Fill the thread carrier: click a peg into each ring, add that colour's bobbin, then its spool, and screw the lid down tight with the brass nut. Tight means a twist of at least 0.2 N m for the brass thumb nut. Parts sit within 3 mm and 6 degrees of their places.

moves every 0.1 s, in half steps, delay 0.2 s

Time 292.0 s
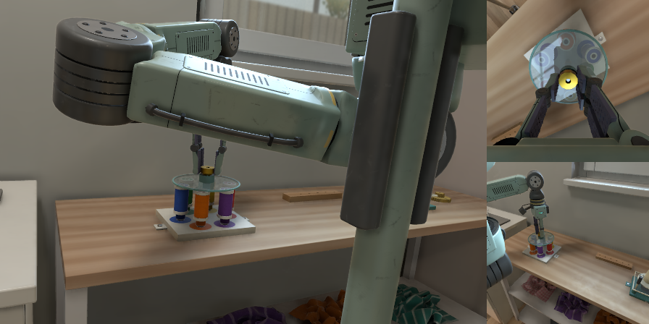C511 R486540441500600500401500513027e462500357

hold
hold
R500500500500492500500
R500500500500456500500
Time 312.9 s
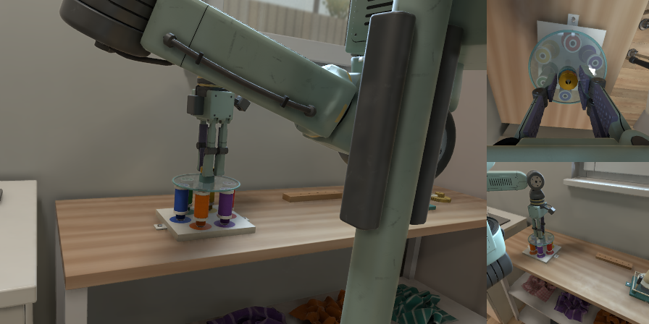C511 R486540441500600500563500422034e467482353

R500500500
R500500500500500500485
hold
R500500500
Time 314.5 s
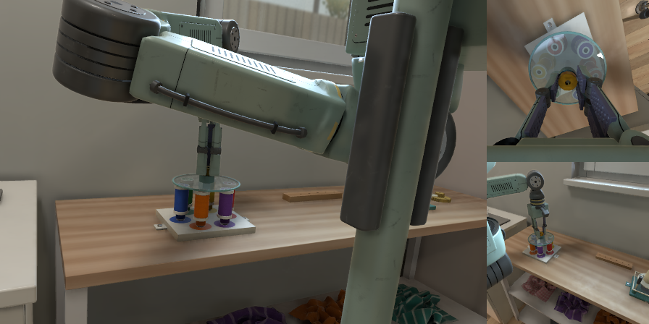C511 R486540441500600500492500400028e463494355

R498500499500612500500e501496498
R497500500500606500500
R497500503502566501500
R500500500500532500500
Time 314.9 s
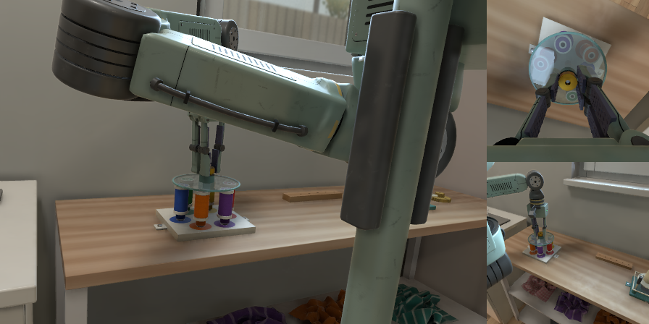C511 R486540441500600500425500434028e463493355

hold
hold
R498500499500534500500e505482494
R498500499500564500500e505482497
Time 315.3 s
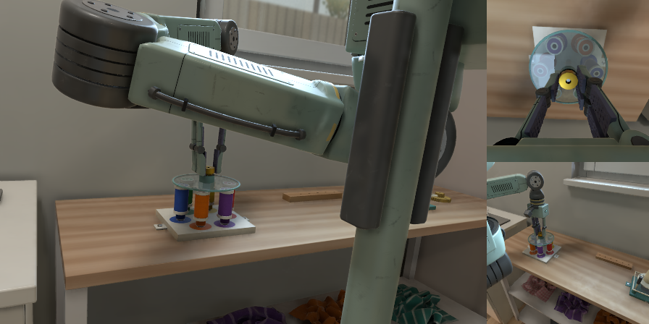C511 R486540441500600500413500452027e463496356

R498500499499554502500
R497500500499522502500
hold
hold
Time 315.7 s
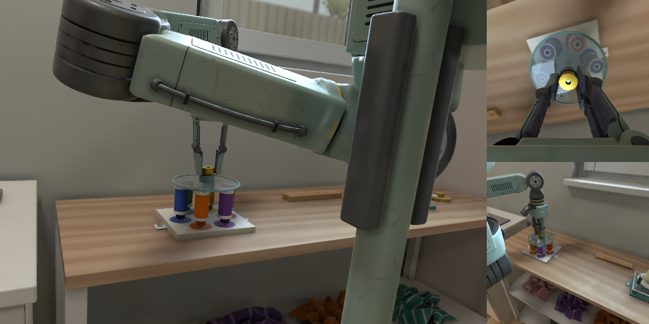C511 R486540441500600500402500480027e463494355

R499500502502500501510
R499500502502500501507
hold
hold
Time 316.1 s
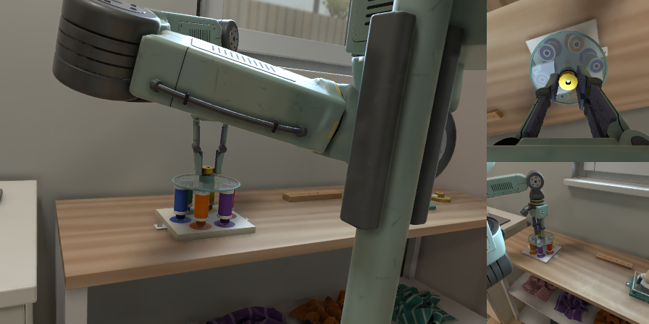C511 R486540441500600500402500481029e463494355

R500500500500492500500
R500500500500454500500
R500500500500412500500
R500500500500386500500
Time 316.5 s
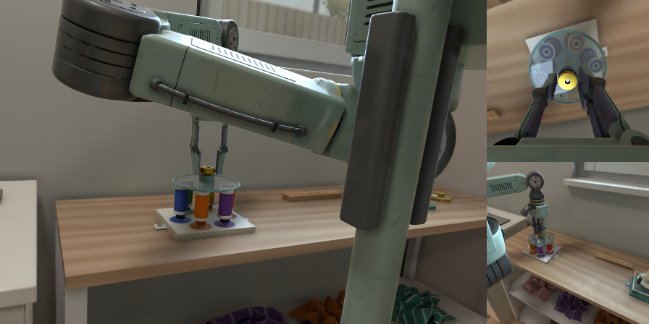C511 R486540441500600500403500476034e463494355

R500500500500380500500e519446490
R500500500500382500500
R500500500500382500500e508478497
R500500500500382500500e503492497
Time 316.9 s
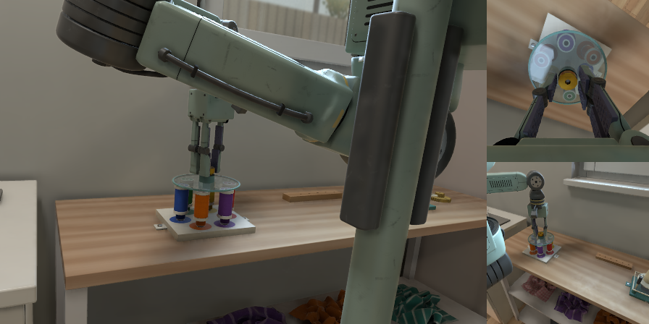C511 R486540441500600500448500415034e466486354

R500500500500384500500e498504499
R500500500500382500500e503494497
R500500500500392500500e497508500
R500500500500428500500e494514500
